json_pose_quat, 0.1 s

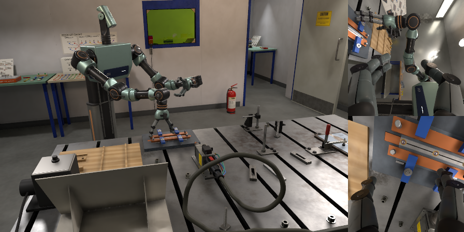R 632 -124 91, -2 -8 -100, 36 93 -8, 126, tips 0 -74 146, 12 73 147, -12 73 147. L 546 145 295, -6 -100 -4, -7 -3 100, 64, tips 0 41 146, 12 -40 147, -12 -40 147. Base. Camera 1572 -1182 707, -58 74 -34, 79 61 -4
{"right": {"position": [0.632, -0.124, 0.091], "rotation": [0.001, -0.183, -0.982, 0.039], "gripper": 0.126, "thumb": [0.000, -0.074, 0.146], "index": [0.012, 0.073, 0.147], "middle": [-0.012, 0.073, 0.147]}, "left": {"position": [0.546, 0.145, 0.295], "rotation": [0.693, 0.719, -0.048, 0.002], "gripper": 0.064, "thumb": [0.000, 0.041, 0.146], "index": [0.012, -0.040, 0.147], "middle": [-0.012, -0.040, 0.147]}, "base": [0.000, 0.000, 0.000]}

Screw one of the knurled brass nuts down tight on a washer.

{"right": {"position": [0.613, -0.164, 0.091], "rotation": [0.000, -0.187, -0.982, 0.036], "gripper": 0.107, "thumb": [0.000, -0.062, 0.146], "index": [0.012, 0.062, 0.147], "middle": [-0.012, 0.062, 0.147]}, "left": {"rotation": [0.693, 0.719, -0.047, 0.002], "thumb": [0.000, 0.041, 0.145]}}
